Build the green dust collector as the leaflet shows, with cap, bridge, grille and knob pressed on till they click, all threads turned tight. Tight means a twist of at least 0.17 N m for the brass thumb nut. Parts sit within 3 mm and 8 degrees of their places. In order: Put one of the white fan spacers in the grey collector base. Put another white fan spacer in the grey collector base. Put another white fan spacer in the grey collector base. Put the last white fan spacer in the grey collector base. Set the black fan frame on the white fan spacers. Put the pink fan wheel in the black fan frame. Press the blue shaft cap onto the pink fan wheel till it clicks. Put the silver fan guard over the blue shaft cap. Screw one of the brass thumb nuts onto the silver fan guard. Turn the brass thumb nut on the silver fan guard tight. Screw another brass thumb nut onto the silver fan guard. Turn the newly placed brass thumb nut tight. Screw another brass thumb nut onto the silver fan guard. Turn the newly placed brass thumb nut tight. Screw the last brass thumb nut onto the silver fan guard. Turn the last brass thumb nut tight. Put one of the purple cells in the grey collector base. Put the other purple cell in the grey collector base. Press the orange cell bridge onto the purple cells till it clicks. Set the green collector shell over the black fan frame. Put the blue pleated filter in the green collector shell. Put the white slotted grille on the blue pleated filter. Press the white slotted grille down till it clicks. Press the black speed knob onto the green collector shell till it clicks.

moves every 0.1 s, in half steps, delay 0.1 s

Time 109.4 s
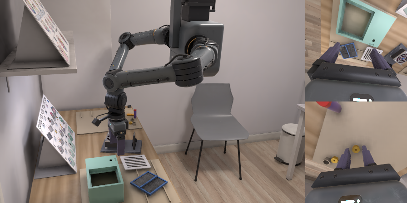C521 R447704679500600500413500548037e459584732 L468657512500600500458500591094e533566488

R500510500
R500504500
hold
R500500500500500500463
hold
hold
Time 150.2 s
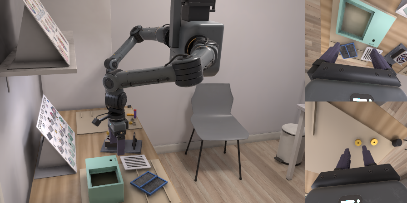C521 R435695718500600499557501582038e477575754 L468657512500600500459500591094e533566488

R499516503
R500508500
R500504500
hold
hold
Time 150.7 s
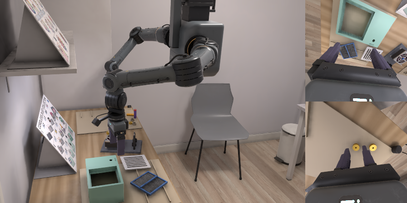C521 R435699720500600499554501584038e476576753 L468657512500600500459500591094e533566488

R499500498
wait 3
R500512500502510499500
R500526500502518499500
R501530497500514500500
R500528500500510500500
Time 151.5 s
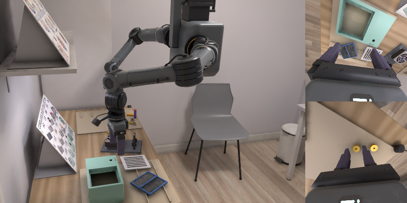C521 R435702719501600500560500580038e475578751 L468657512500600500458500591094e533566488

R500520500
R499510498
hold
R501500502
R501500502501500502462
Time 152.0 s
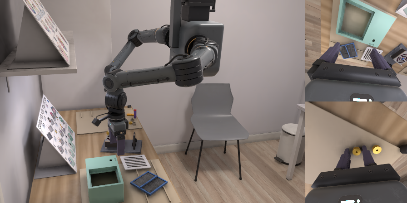C521 R435706719501600500564500577038e473580749 L468657512500600500459500591094e533566488

hold
R500500500
hold
hold
hold
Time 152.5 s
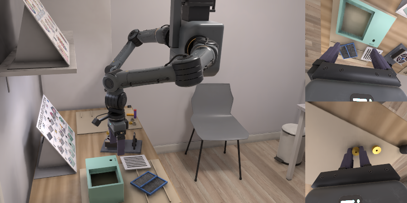C521 R435706719500600500564500577022e474580750 L468657512500600500459500591094e533566488

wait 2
R500480500
R502458495500498500500
R501446475500486500500
R502446447499474498500
R503460427501466497500
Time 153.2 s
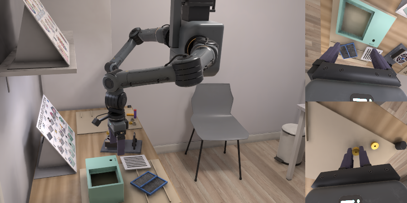C521 R435699717499600500560500580022e475577752 L468657512500600500459500591094e533566488

R505478417502464499500
R506486411500464500500
R505488412500464500500
R505488412500462500500e457500450
R505488412500462500500e457498446
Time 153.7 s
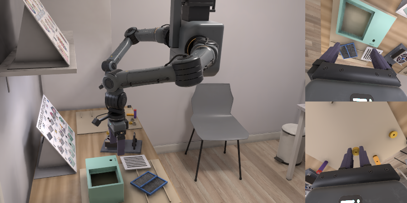C521 R436692695500600501530499595022e467576744 L468657512500600500458500591094e533566488

R505488412500464500500e457498441
R505490412499464498500e459500438
R506490411499464498500e462502434
R506488410500464500500e464498433
R506488414500464500500e466496430
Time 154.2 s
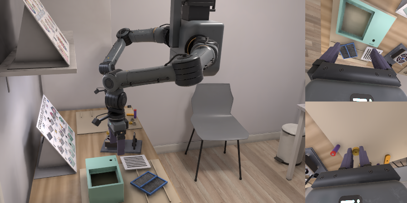C521 R438689670500600500495500600022e455576727 L468657512500600500459500591094e533565488

R506486414500464500500
R505488412498464501500
R506490411500462500500
R505488412500462500500
R505486412500464500500
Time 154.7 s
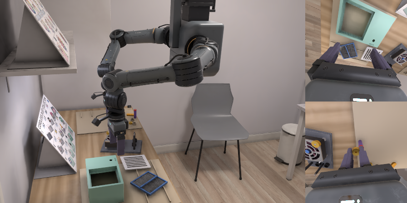C521 R439685643500600501457499590022e446576702 L468657512500600500458500591094e533566488

R506488414500464500500
R505488412500464500500
R504488411498464501500e498488418
R506488411498464501500
R506488414500464500500
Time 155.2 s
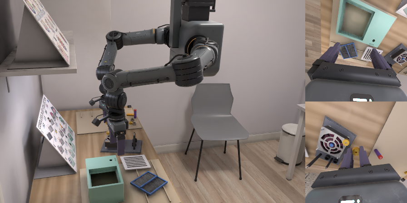C521 R441682621500600500431500572022e445574684 L468657512500600500459500591094e533565488

R506490414500462500500
R505496412500462500500
R506508419500466500500
R505526444498476501500
R502540472498488501500
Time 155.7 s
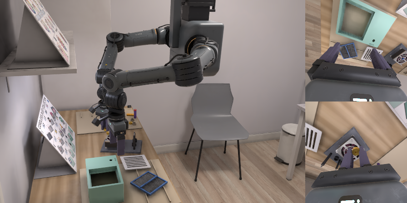C521 R442681598500600500410500544022e449574660 L468657512500600500458500591094e533565488

R500536491
R501522497
R500510500
R498504501
hold
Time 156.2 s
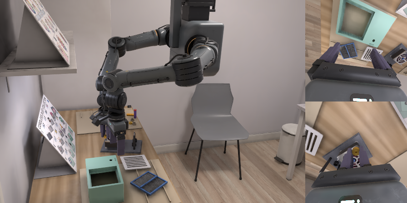C521 R442688594500600500408500539022e452579656 L468657512500600500459500591094e533565488

hold
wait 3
R501504502
R500510504
R500510504
R501508502
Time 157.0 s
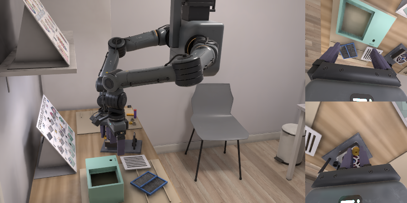C521 R442690595500600500408500540022e452580656 L468657512500600500458500591094e533565488

R500508500
R500508500
hold
hold
R500500500
R500500500502500499500
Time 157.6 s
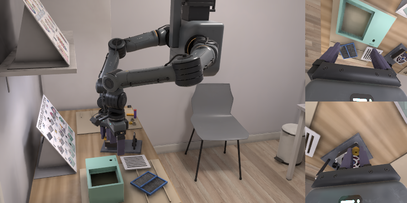C521 R442692595500600500408500540022e452581656 L468657512500600500458500591094e533565488

hold
hold
R500506500
R500512500
R502510499
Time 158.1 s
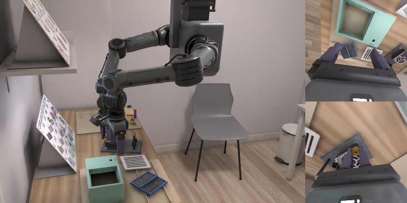C521 R442692595500600500408500540022e453581655 L468657512500600500459500591094e533565488

R500506500
hold
hold
R500500500
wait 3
R500502500500546500505
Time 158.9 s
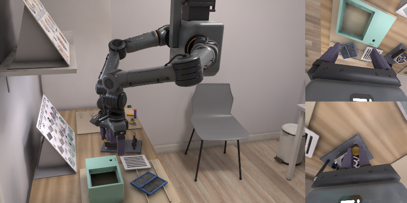C521 R442693595500600500408500540021e453582655 L468657512500600500459500591094e533565488

R500504500500592500500
R500504500500608500500
R500504500500610500500
R500504500500612500500
R498504501500612500500
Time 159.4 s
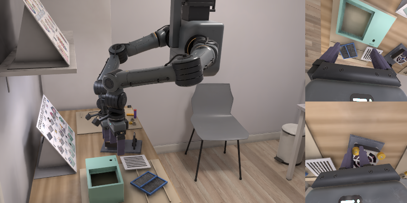C521 R443693594500600500470500595022e453589658 L468657512500600500458500591094e533565488

R498504501500610500500
R499504503500610500500
R499504503500612500500
R499504503500612500500e507524510
R499504503500610500500
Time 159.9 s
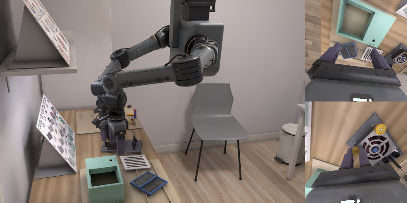C521 R442693594500600500568500574022e455598661 L468657512500600500458500591094e533565488

R500504504500610500500
R500504504499612498500e504512507
R500504504499610498500e500500504
R500504504500610500500e502504504
R502504504500612500500e499502503
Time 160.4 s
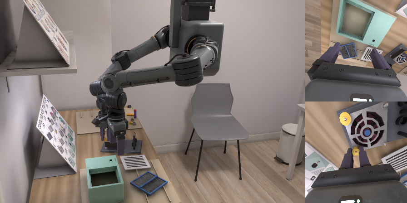C521 R442693594500600499598500479022e457601662 L468657512500600500458500591094e533565488

R502504504500612500500e501504502
R502504504499606498510e501502502
R502504504499582498508
R504504503500552500500
R504504503500526500500
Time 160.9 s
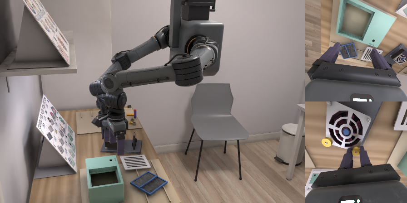C521 R442694594499600500541500409032e457603662 L468657512500600500459500591094e533565488

hold
hold
hold
hold
hold
R499500498500454500500
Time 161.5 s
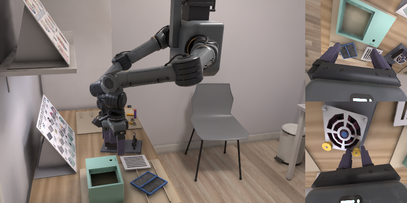C521 R442694595499600499538500408030e457603663 L468657512500600500459500591094e533565488

R499500498500408500500
R499498498500392500500e487470493
R500500500500392500500
R500500500500390500500
R500500500500390500500
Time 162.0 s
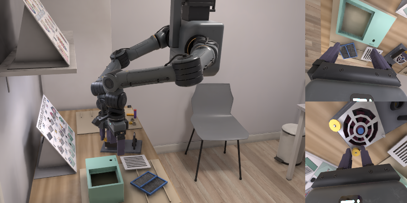C521 R442694594500600499595500469030e455598661 L468657512500600500458500591094e533565488

R500498500501392502500e492466488
R500500500501392502500
R500500500500390500500
R500500500500390500500
R498498501500390500500
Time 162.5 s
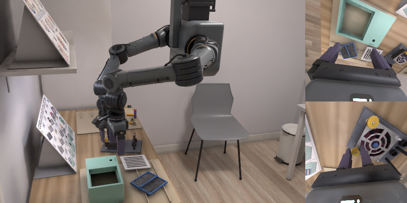C521 R442694594500600499574500567030e453590658 L468657512500600500458500591094e533565488

R500500500500392500500e498464483
R502500499500392500500
R500500500500392500500
R500500500500390500500
R498500501501390502500e503480487
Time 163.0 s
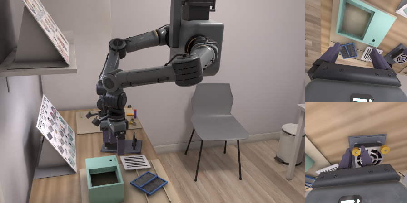C521 R442694594501600500480500598030e453581653 L468657512500600500459500591094e533565488

R500500500501392502500e502492495
R501498502500392500500e498500501
R500500500500390500500e500498500
R498500501500390500500e499500498
R500500500500390500500e499500498
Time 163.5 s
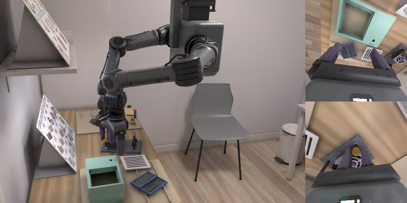C521 R442694594500600500402500521030e454578651 L468657512500600500459500591094e533565488

R500500500500392500500e499502503
R500500500500392500500e499502498
R500500500500390500500e499500498
R500500500500390500500e500496500
R500500500500390500500e501490493
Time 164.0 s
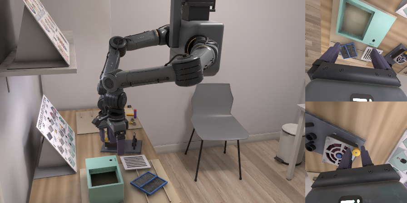C521 R442694594499600500432500426030e453578652 L468657512500600500458500591094e533565488

R500500500500390500500
R500500500500398500489
R500500500500434500500
R500500500500472500500
hold
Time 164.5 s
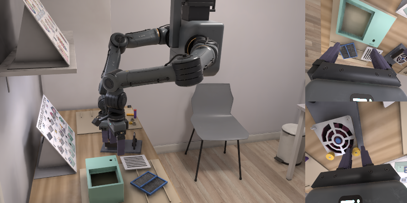C521 R442694594500600500499500400030e454572648 L468657512500600500459500591094e533565488

hold
hold
R500498500500500500493
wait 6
R500496500500548500500
R500496500500594500500
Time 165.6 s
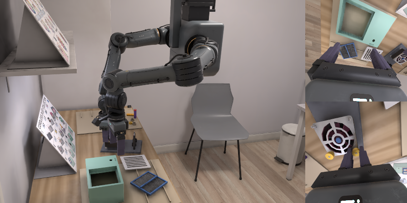C521 R442694594499600500485500401023e454574649 L468657512500600500458500591094e533565488

R500496500500608500500
R500496500500608500500
R500496500500610500500
R500496500500610500500
R500496500500610500500
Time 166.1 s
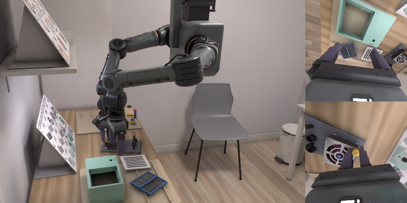C521 R442694594499600501411499454023e453581653 L468657512500600500458500591094e533565488

R500498500499610498500
R502496499498608501500
R502496499500608500500
R502498499499610498500
R503496501499610498500
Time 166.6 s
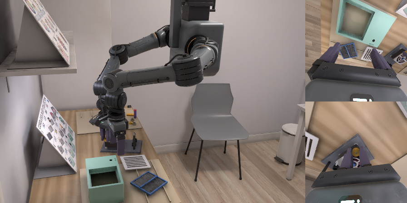C521 R442694594500600501415500553023e454590658 L468657512500600500458500591094e533565488

R503496501500610500500
R502496499500608500500
R504496498499608498500
R504496498499610498500
R502496499499610498500e504512507
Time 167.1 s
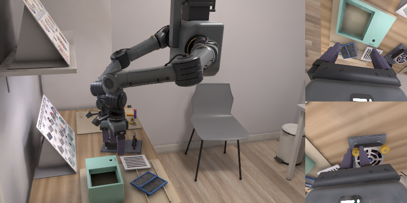C521 R442694594500600500514500599023e456600661 L468657512500600500458500591094e533565488

R502496499499610498500
R502496499500608500500e501504502
R502496499500608500500e498498501
R502496499499610498500e496496502
R502496499499610498500e499500503
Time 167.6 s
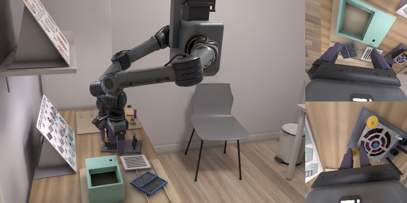C521 R442694594500600500588500547023e457601662 L468657512500600500459500591094e533565488

R502496499500608500500e501502502
R502496499500608500500e499498503
R500496500500610500500e499500503
R500496500500610500500e501500502
R500496500500610500500e500498500
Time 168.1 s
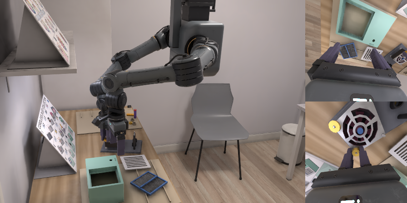C521 R442694594499600500585500447023e457601662 L468657512500600500458500591094e533565488

R500496500499602498510e499500503
R500496500497566499507
R500496500500528500500
hold
hold
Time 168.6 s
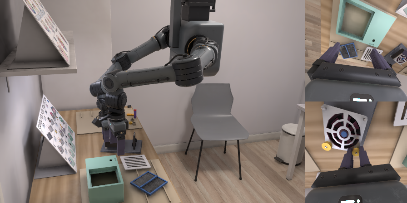C521 R442694594499600500538500407033e457602662 L468657512500600500458500591094e533565488

R498500501500500500500
hold
hold
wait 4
R500502500
hold
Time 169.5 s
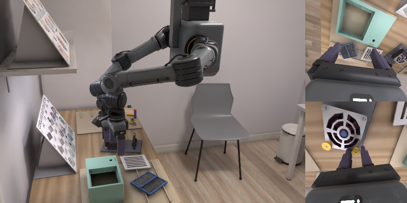C521 R442694594499600500538500407030e457602662 L468657512500600500459500591094e533565488

hold
hold
R500498500500454500500
R500498500500406500500
R500500500500392500500e488470495
R500500500500392500500
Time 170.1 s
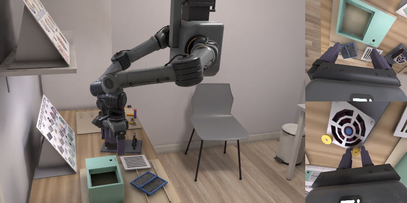C521 R442694594500600499567500426030e456600662 L468657512500600500458500591094e533565488

R500500500500390500500
R500500500500390500500
R500500500500392500500e493466490
R500498500500392500500
R500498500500390500500
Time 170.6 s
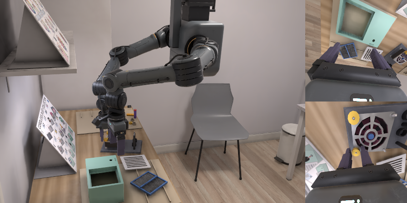C521 R442694594500600499598500521030e454592659 L468657512500600500459500591094e533565488

R501500502500390500500
R500500500501392502500
R500500500501392502500e500464482
R502500499500390500500
R500500500500390500500
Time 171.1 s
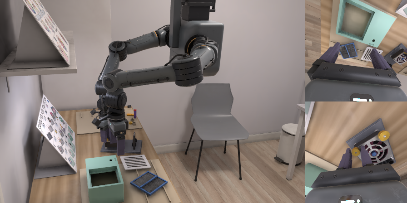C521 R442694594500600500531500595030e453583655 L468657512500600500459500591094e533565488

R500500500500392500500
R500498500500392500500e501486493
R500498500500390500500e500494500
R499500503500390500500e498502501
R500500500500392500500e500500500
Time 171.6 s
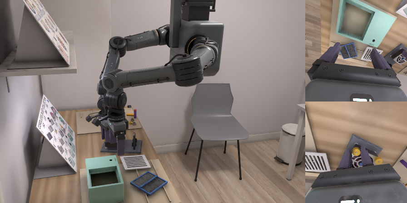C521 R442694594500600500433500574030e453578652 L468657512500600500459500591094e533565488

R500500500500392500500e500500500
R500500500500390500500e499504498
R500502500500390500500e500502500
R500500500500392500500e499502498
R500498500500392500500e499498498
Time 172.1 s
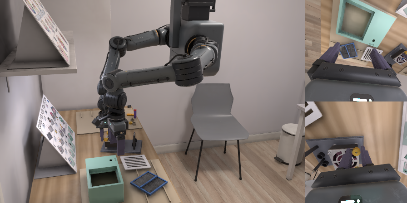C521 R442694595500600500402500480030e453578652 L468657512500600500458500591094e533565488

R500500500500390500500e500496500
R500500500500390500500
R499500498500390500500
R499500498501398502489
R500500500500434500500
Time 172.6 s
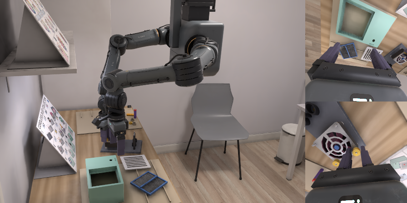C521 R442694594499600500468500405030e454574649 L468657512500600500459500591094e533565488

R501500502500472500500
hold
R500500500500500500492
hold
hold
R500500500500500500504
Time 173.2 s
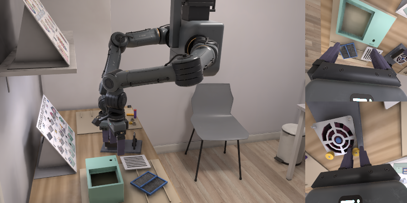C521 R442694594499600500499500400023e455572647 L468657512500600500459500591094e533565488

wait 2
R500500500500546500500
R500500500500594500500
R500498500500608500500
R500498500499608498500
R500498500497610499500
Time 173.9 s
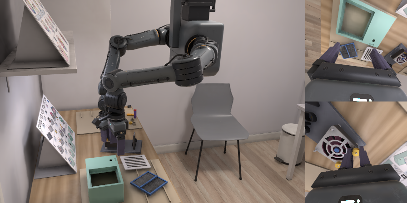C521 R442694594499600500438500421023e454576650 L468657512500600500458500591094e533565488

R500498500500610500500
R500498500500608500500
R500498500500610500500
R502498499500610500500
R503498501500608500500
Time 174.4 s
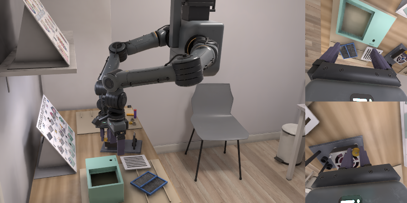C521 R442694594499600501401499515023e453586656 L468657512500600500458500591094e533565488

R503498501500608500500
R503498501499610498500
R502498499499608498500
R504498498500608500500
R504498498500610500500
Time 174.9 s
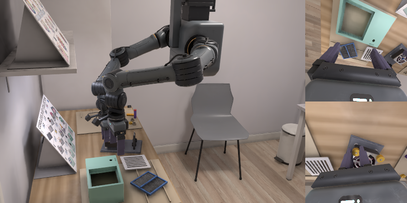C521 R442694595500600500463500593023e455595660 L468657512500600500458500591094e533565488

R504498498499610498500
R504498498499608498500
R504498498500608500500e504508507
R504498498500610500500e501502502
R504498498499610498500e499502503
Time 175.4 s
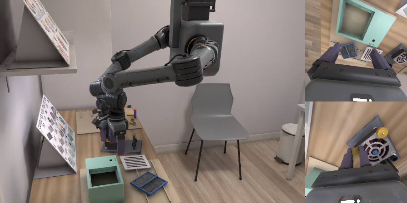C521 R442694595500600500562500579023e457601662 L468657512500600500458500591094e533565488

R504498498497608499500e497500504
R503498496498608501500e501502502
R501498497500610500500e503504501
R501498497499610498500e500502500
R501498497499610498500e498498501
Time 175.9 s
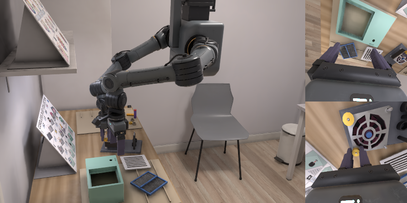C521 R442694595500600500597500476023e457602662 L468658512500600500459500591094e533565488

R501498497500608500500e500498500
R501498497498608501500e501502502
R501498497498604501510
R501498497499568498507
R499498498499526498500
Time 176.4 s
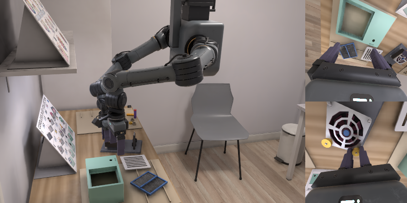C521 R442694595499600500543500410023e457603662 L468657512500600500459500591094e533565488

R499498498500506500500
hold
hold
hold
hold
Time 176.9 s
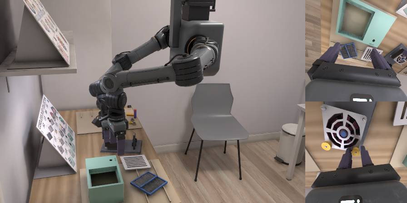C521 R442694594499600500538500408030e458604662 L468657512500600500459500591094e533565488

hold
R500500500500454500500
R500500500500408500500
R500500500500392500500
R502500499500390500500e488472495
R503500501500390500500
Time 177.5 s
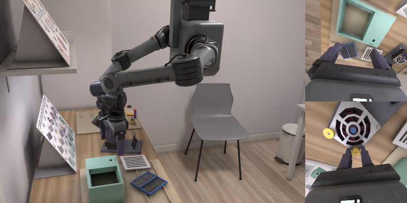C521 R442694594499600499581500441030e457601662 L468657512500600500459500591094e533565488

R500498500500390500500
R500498500500392500500e490468489
R500500500500392500500
R500500500500390500500
R500500500500390500500
